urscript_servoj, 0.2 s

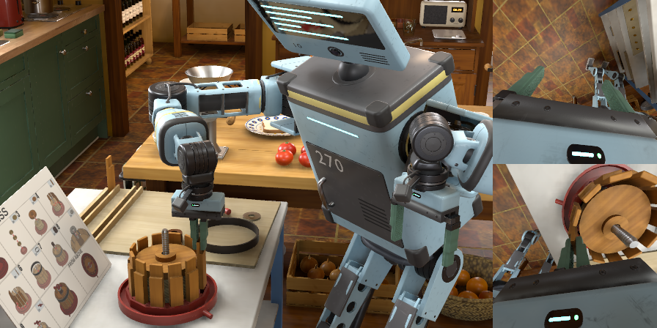R joints 114 28 -96 104 -90 84 33, 462 -90 154, -1 0 -100, 69 -72 0, 7. L joints 134 90 -85 130 -72 110 -137, 306 411 310, -1 0 -100, 0 -100 0, 110. Torso joints 438. Base. Camera 1270 1205 944, -55 -75 -37, -81 59 0
servoj([1.9873, 0.4831, -1.6827, 1.8183, -1.5788, 1.4679, 0.5701]) # right
rq_move(239) # right
servoj([2.3404, 1.5774, -1.4809, 2.2738, -1.2594, 1.9208, -2.3895]) # left
rq_move(0) # left
set_torso([0.438])
set_base([0.000, 0.000, 0.0000])

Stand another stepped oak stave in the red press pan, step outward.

servoj([1.9706, 0.4861, -1.6919, 1.8091, -1.5977, 1.4547, 0.5596]) # right
rq_move(255) # right
set_base([0.000, 0.000, -0.0002])
